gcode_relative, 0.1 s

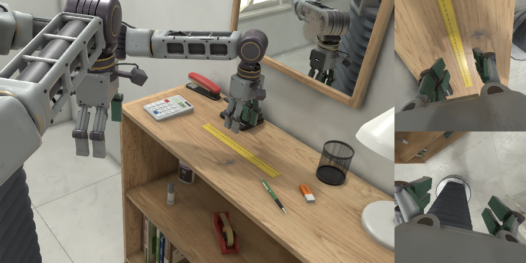R 430 13 280, 0 0 -100, 0 -100 0, 112. L 716 418 98, -1 -1 -100, -69 -72 1, 62. Camera 644 -643 753, -4 83 -55, 99 10 7

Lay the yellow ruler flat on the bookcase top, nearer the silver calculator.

T2 G91 G1 X-0.5 Y-0.5 Z-0.3
